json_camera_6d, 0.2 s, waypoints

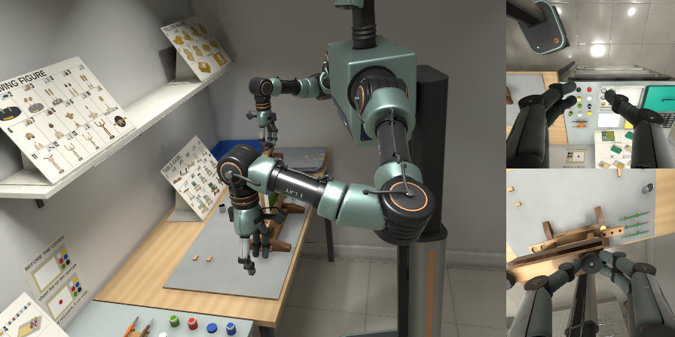R 62 -97 1659, 14 89 43, 48 -44 76, 23, tips 0 -21 145, 12 20 146, -12 19 146. L 6 204 925, 15 90 42, -34 44 -83, 41, tips 0 29 145, 12 -29 147, -12 -28 146. Base. Camera 992, -15 -89 -42
{"right": {"position": [0.062, -0.097, 1.659], "rotation": [-0.868, -0.093, 0.487, 0.475, -0.440, 0.762], "gripper": 0.023, "thumb": [0.000, -0.021, 0.145], "index": [0.012, 0.020, 0.146], "middle": [-0.012, 0.019, 0.146]}, "left": {"position": [0.006, 0.204, 0.925], "rotation": [0.928, 0.024, -0.372, -0.343, 0.443, -0.828], "gripper": 0.041, "thumb": [0.000, 0.029, 0.145], "index": [0.012, -0.029, 0.147], "middle": [-0.012, -0.028, 0.146]}, "base": [0.000, 0.000, 0.000]}

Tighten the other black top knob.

{"right": {"position": [0.062, -0.097, 1.659], "rotation": [-0.754, -0.180, 0.632, 0.641, -0.413, 0.647], "gripper": 0.009, "thumb": [0.000, -0.020, 0.145], "index": [0.012, 0.020, 0.146], "middle": [-0.012, 0.018, 0.146]}, "left": {"position": [0.006, 0.204, 0.925], "rotation": [0.928, 0.023, -0.372, -0.343, 0.443, -0.828], "gripper": 0.041, "thumb": [0.000, 0.029, 0.145], "index": [0.012, -0.029, 0.147], "middle": [-0.012, -0.028, 0.146]}, "base": [0.000, 0.000, 0.000]}
